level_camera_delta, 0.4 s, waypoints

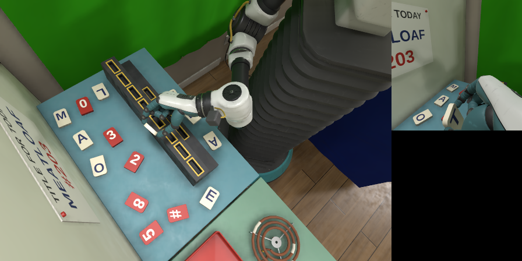R -50 574 242, -56 72 -41, -77 -27 58, 22, tips 15 20 124, 15 71 125, 6 45 63, -10 43 56, -22 42 51. Base. Camera 738, 10 92 38, 99 -11 0

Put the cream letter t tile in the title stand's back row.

R515510559459520499485t500508499i501493499m500500500r500499500l501500501 B500500500
